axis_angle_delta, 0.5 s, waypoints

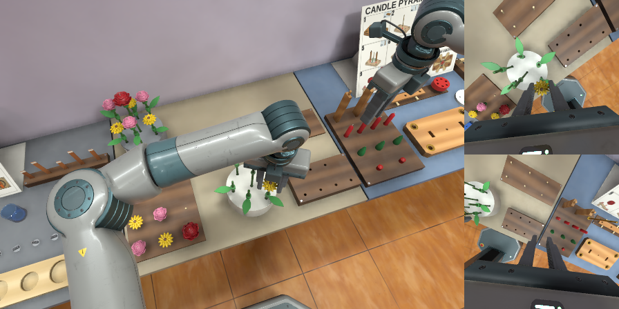R 591 -344 247, 1 0 -100, 31 -95 0, 26. L 526 -63 153, 0 0 -100, -50 -86 0, 38. Base. Camera 298 90 793, 47 -12 -88, -29 -96 -2

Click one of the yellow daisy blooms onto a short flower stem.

right position: 0.0 0.0 0.0
left position: -0.2 0.1 -1.5; gripper: 3.0
base: 0.0 0.0 0.0
